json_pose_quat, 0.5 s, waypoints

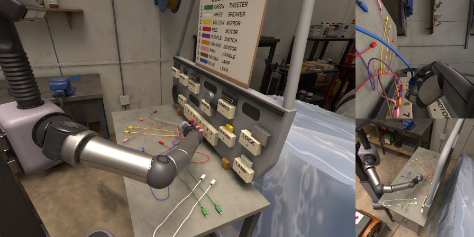R 603 -201 156, 71 24 -66, 10 89 43, 4, tips 14 27 91, 16 49 92, 5 38 52, -9 36 47. Base. Camera -64 -670 673, 69 54 -48, 63 -77 3
{"arm": {"position": [0.603, -0.201, 0.156], "rotation": [0.365, 0.132, 0.902, 0.188], "gripper": 0.004, "thumb": [0.014, 0.027, 0.091], "index": [0.016, 0.049, 0.092], "middle": [0.005, 0.038, 0.052], "ring": [-0.009, 0.036, 0.047]}, "base": [0.000, 0.000, 0.000]}

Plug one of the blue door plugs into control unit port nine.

{"arm": {"position": [0.645, -0.265, 0.116], "rotation": [0.404, 0.316, 0.838, 0.187], "gripper": 0.000, "thumb": [0.018, 0.050, 0.076], "index": [0.020, 0.028, 0.076]}}
